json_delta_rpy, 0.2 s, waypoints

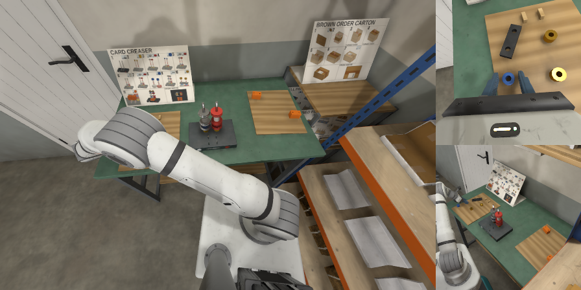R 346 639 33, 64 3 -77, 6 -100 1, 43. Base. Camera -8 157 646, 53 5 -85, 9 -100 0

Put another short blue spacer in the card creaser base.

{"arm": {"position": {"x": 0.0, "y": 0.1, "z": -5.2}, "grip": 0.02}, "base": {"forward": -0.6, "left": 0.1, "turn_left": 0.0}}
